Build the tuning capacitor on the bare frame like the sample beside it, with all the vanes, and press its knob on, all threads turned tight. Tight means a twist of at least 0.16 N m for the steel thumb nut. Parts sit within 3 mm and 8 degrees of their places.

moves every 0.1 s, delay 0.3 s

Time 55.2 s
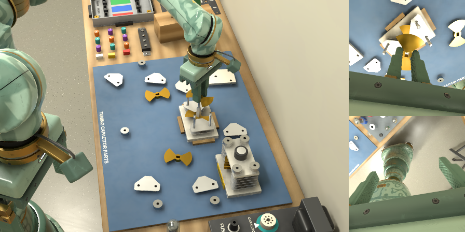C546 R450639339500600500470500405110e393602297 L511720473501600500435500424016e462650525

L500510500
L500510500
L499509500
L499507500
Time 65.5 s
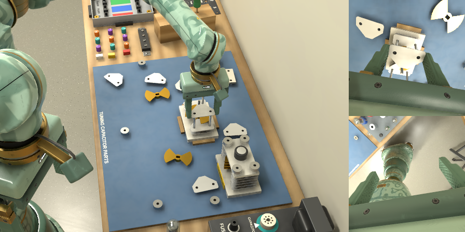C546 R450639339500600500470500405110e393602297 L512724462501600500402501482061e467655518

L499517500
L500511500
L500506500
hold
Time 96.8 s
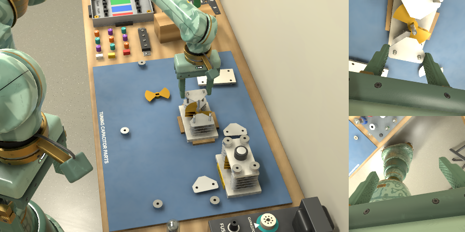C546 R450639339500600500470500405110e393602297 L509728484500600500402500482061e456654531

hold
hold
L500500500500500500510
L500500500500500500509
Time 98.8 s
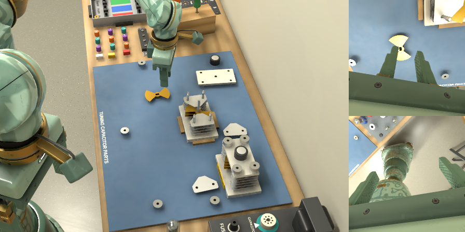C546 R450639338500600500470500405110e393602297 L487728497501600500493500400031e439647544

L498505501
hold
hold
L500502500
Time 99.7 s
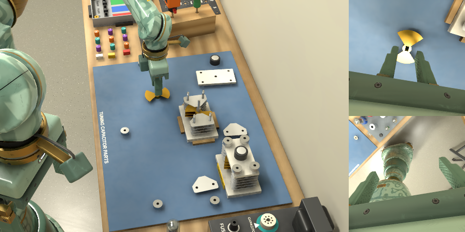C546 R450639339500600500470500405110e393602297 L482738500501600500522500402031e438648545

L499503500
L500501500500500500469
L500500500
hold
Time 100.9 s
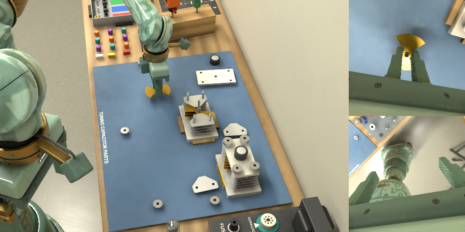C546 R450639339500600500470500405110e393602297 L483738499501600500520500402016e438649544

L545473459501534500500e544505470
L546486458501536500500
L543495460500534500500
L537499465499529499500
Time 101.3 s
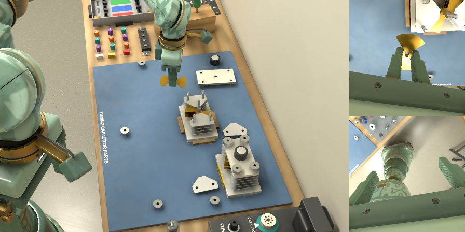C546 R450639339500600500470500405110e393602297 L496719487501600500484500401016e445648540

L525500477500520499500
L513501488500511499500
L505500495
hold
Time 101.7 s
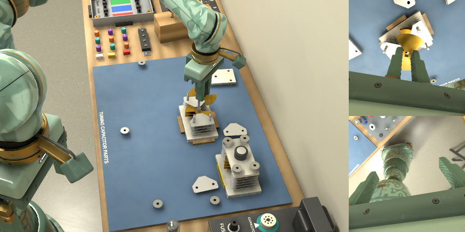C546 R450639338500600500470500405110e393601297 L512717472500600500443500418016e463652524

hold
L499500500500500500500
hold
L497500502
L494500505
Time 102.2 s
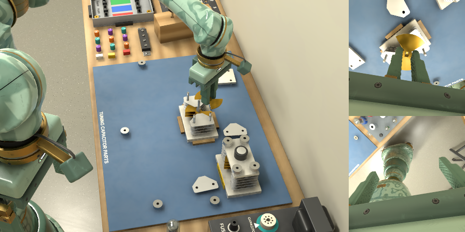C546 R450639339500600500470500405110e393601297 L516717468501600500435500424016e466653520

L490501508
L487503511
L489505509
L493506505
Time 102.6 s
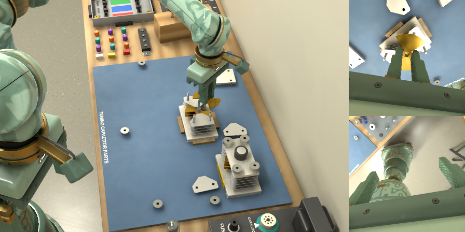C546 R450639338500600500470500405110e393601297 L515717469501600500435500424016e465653521

L497506502
L499507501
L499508500
L499510500
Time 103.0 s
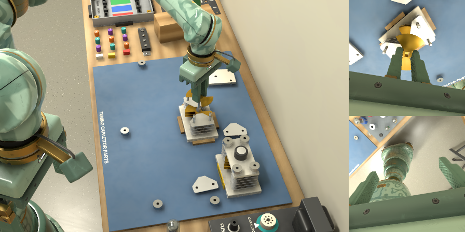C546 R450639339500600500470500405110e393601297 L510719473501600500435500424016e462653525

L500511500
L500510500
L500509500
L499508500
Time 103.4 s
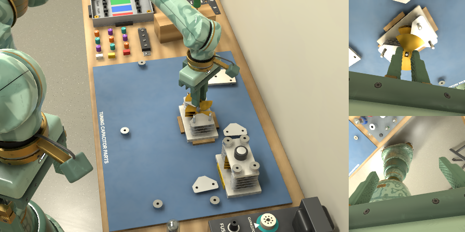C546 R450639339500600500470500405110e393601297 L510724473500600500435500424016e461654525

L499505500
hold
hold
hold
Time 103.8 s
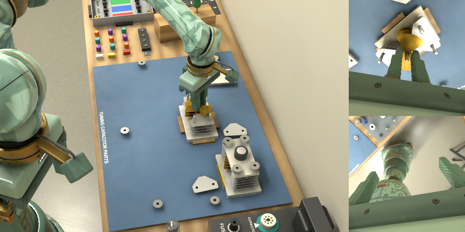C546 R450639339500600500470500405110e393601297 L510728473501600500435500424016e461656524

L499501500
L499503500
L499505500
L499506500
L499504500
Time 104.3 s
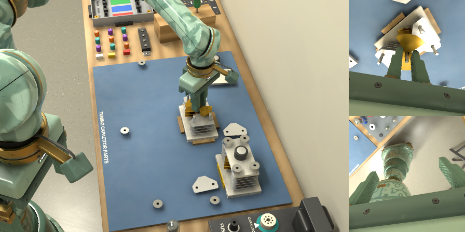C546 R450639339500600500470500405110e393601297 L510729473501600500435500424016e461656524

hold
hold
L499501500500500500510
hold
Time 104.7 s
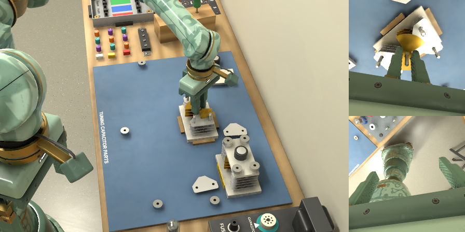C546 R450639339500600500470500405110e393601297 L510731473501600500435500424016e462657524

hold
hold
L500493500
L500481500
L506473499500494500500
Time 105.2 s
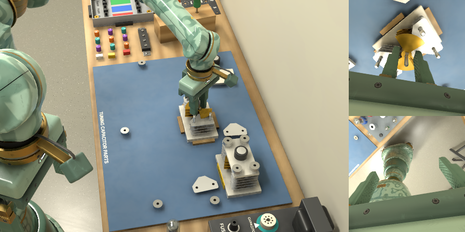C546 R450639339500600500470500405110e393601297 L510731473501600500435500424026e462658524

L517471496500485500500
L531481492500473500500
L545498488500460500500
L546516487500457500528
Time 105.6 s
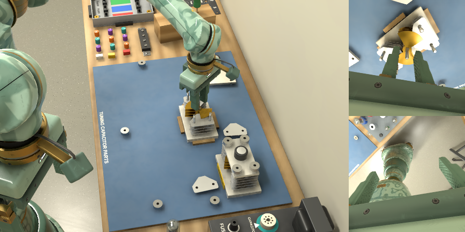C546 R450639339500600500470500405110e393601297 L511724473501600500438500421026e462655524

L538531489500464500500
L524537494500477499500
L511534498500489499500
L503524500
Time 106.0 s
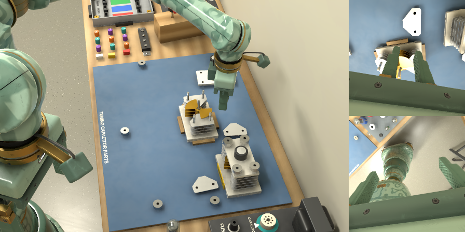C546 R450639338500600500470500405110e393601297 L528722468500600500487500401032e471655511

L500512500
hold
hold
hold
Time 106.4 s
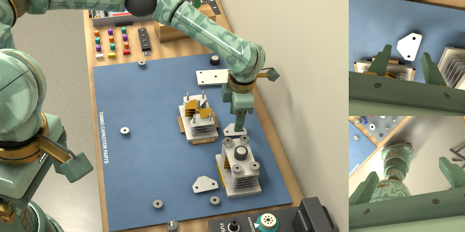C546 R450639339500600500470500405110e393601297 L535736467500600499509500400054e474662500

L499503500e501498500
L499506499
L499510499
L499514500
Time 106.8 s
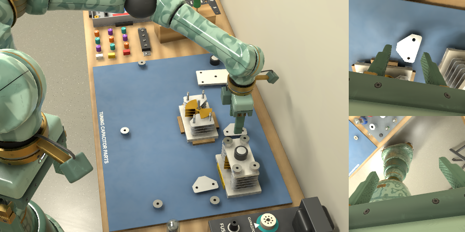C546 R450639339500600500470500405110e393601297 L535737466500600499509499400054e474663500

L499511500
L499507499
L500503500
L500501500
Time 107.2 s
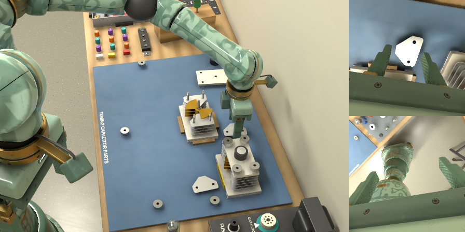C546 R450639338500600500470500405110e393602297 L535741466500600500509500400054e474664499

hold
hold
L499499500501500499460
L499499500501500499460
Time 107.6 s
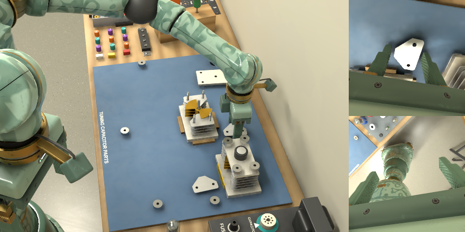C546 R450639338500600500470500405110e393602297 L535744466500600500509500400054e474665498

L500499500500500500460
L500499501500500500490
L500499500500500500490
L500494500500500500490
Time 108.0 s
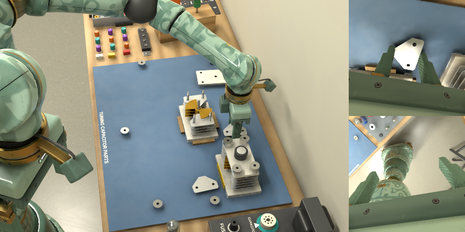C546 R450639339500600500470500405110e393602297 L535744466501600500509500400041e474665498

L500488500
L503486501
L505487502
L506495501
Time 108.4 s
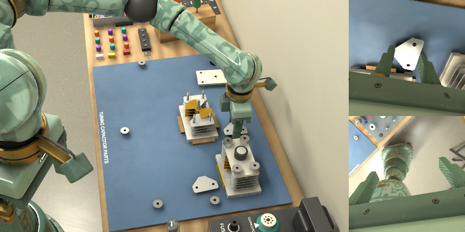C546 R450639338500600500470500405110e393602297 L535742466501600500509500400041e474665498

L504503501
L502506501
L501504501
hold
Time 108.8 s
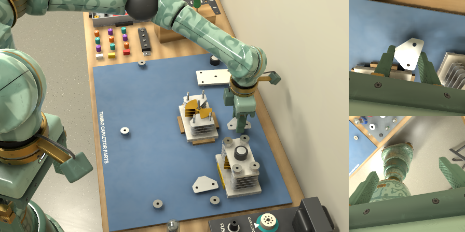C546 R450639339500600500470500405110e393602297 L537739466501600500509500400041e474663498

hold
hold
L499502500
L499504500
L500506500
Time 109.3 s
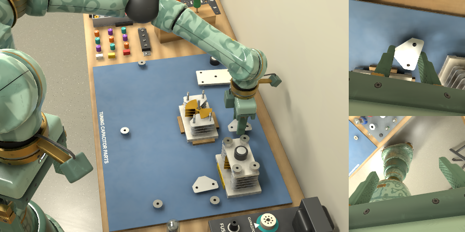C546 R450639338500600500470500405110e393602297 L537740467501600500509500400041e474664496

L500508500
L499506500
hold
L500500500
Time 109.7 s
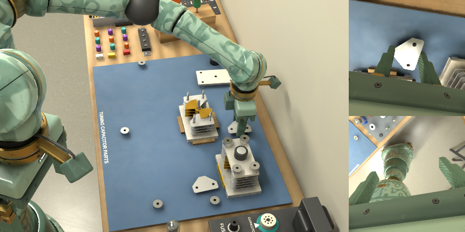C546 R450639339500600500470500405110e393602297 L537742467501600500509500400041e474665496

hold
hold
L499499500500500500512
hold
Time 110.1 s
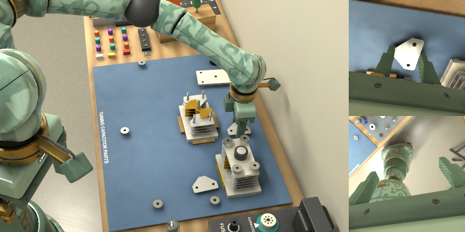C546 R450639339500600500470500405110e393602297 L537744467501600500509500400041e474666495

hold
L500500500
L500499500
L500493500
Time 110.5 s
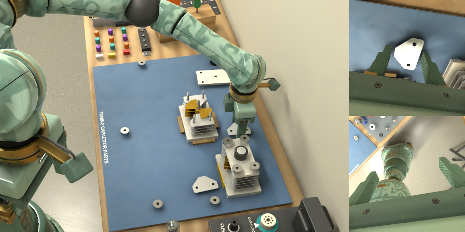C546 R450639339500600500470500405110e393602297 L537744467501600500509500400053e474666495

L500487500500502500500
L499484500500512500500
L499485499500523500519
L500491499500536500500
L500497498500547500500
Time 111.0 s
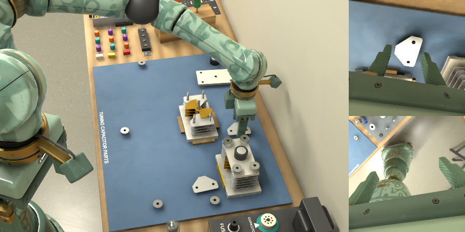C546 R450639338500600500470500405110e393602297 L537740467501600500505500400053e474664496

L500500497500552501500e500501496
L500500497500553500500
L500500498500552500500
L499500498500549500500
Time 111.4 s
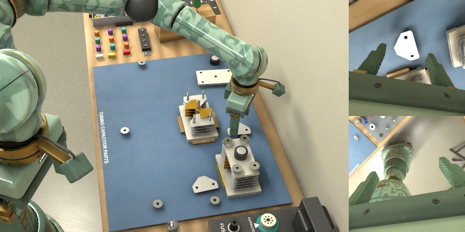C546 R450639339500600500470500405110e393602297 L537737466501600500447500415072e474664498

L500499498500538500500
L500499499500525500500
L500500499500513500500
hold
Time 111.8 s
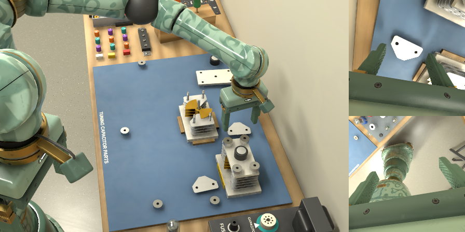C546 R450639339500600500470500405110e393602297 L537737465500600500405500468072e474665496

hold
hold
L499502501
L499505501
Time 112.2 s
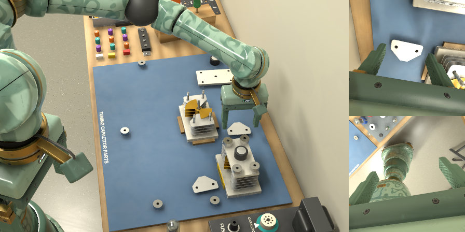C546 R450639338500600500470500405110e393602297 L538737464500600500400500491072e474665496

L500510501
L500514500
L499512500
L500507500
L500503500
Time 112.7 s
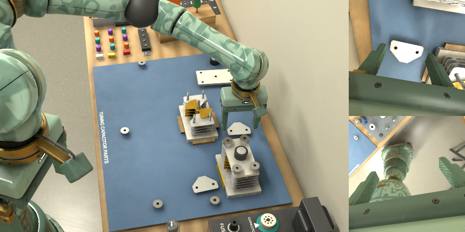C546 R450639339500600500470500405110e393602297 L538740465500600500400500491072e474666495

L499501500500500500460
L499500500500500500460
L500499501500500499460
L500499501500500499490
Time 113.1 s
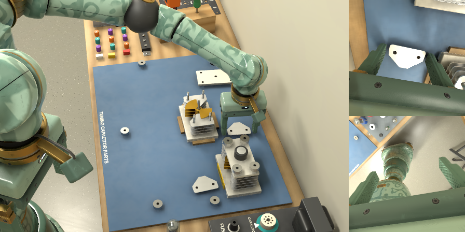C546 R450639339500600500470500405110e393602297 L538744465500600500400500491072e474668493

L500498500500500500490
L500491500500500500490
L499481500
L497467500e502482515
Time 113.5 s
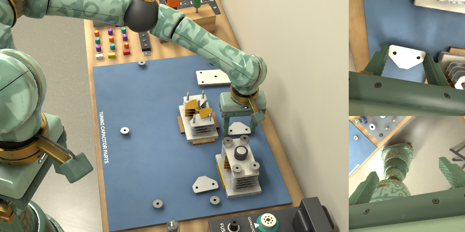C546 R450639339500600500470500405110e393602297 L538744465501600500400501491061e474668494

L492455498500499501500e501476520
L478453494500497501500e496477528
L464459490500496501500e492480532
L454473487500496501500e490484529
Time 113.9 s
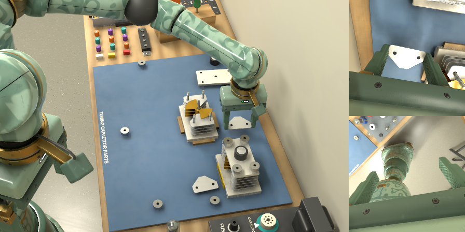C546 R450639338500600500470500405110e393602297 L537735465501600500400501491061e474664498

L452487487500496501500e490491523
L465496490500496501500
L480499494
L491500497
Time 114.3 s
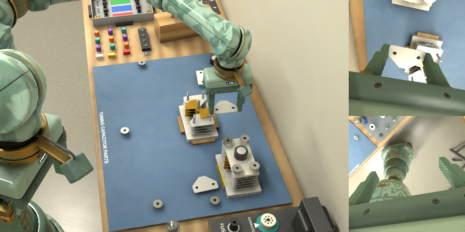C546 R450639339500600500470500405110e393602297 L523719461502600500401502486061e471655511

hold
hold
hold
L499500503
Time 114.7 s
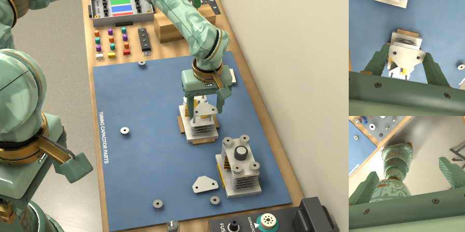C546 R450639338500600500470500405110e393602297 L513718458501600500402501482061e469654515

L498502507
L497506511
L497510511
L498511507
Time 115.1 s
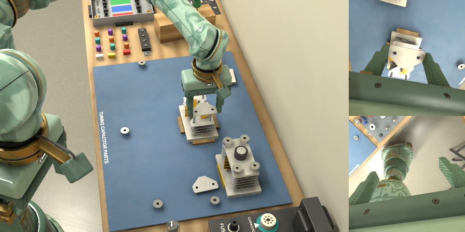C546 R450639338500600500470500405110e393602297 L513718459501600500402501482061e469654515

L500509503
L500506501
L499503500
L499502500
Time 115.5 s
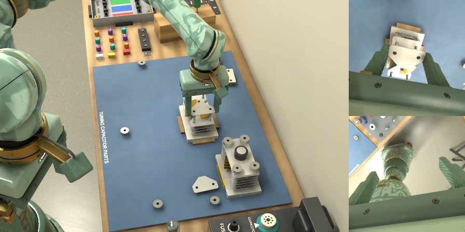C546 R450639339500600500470500405110e393602297 L512722462501600500402501483061e467656518

hold
hold
hold
L500503500
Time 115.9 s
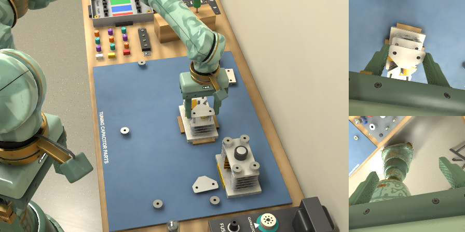C546 R450639339500600500470500405110e393602297 L512724463501600500402501482061e466657518

L500507500
L499512500
L499514500
L500510500
L500504500
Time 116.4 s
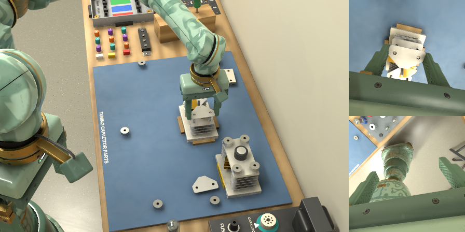C546 R450639339500600500470500405110e393602297 L512726462501600500402501482061e467657517

L499501500
hold
hold
L500500500500500500510
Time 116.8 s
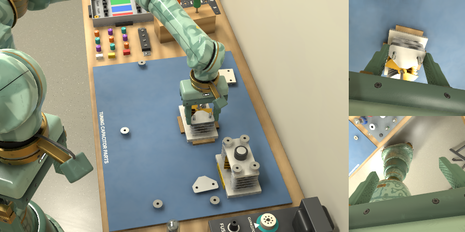C546 R450639339500600500470500405110e393602297 L512730463501600500402501482061e466659517

L500500500500500500509
hold
hold
L499497499
L499487498500501500500
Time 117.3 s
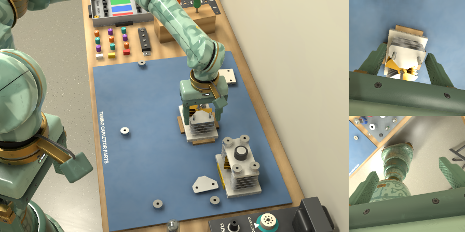C546 R450639339500600500470500405110e393602297 L512730463501600500402501482070e466659517

L500477496500505500500
L500472486500516500500
L500473473500529500500
L500484460500541500500
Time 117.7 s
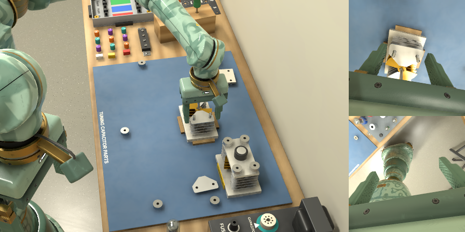C546 R450639339500600500470500405110e393602297 L512728462501600500401501483070e467658517

L501498452500549500484
L501512449500553500500
L500523450500552500500
L499534454500548500500
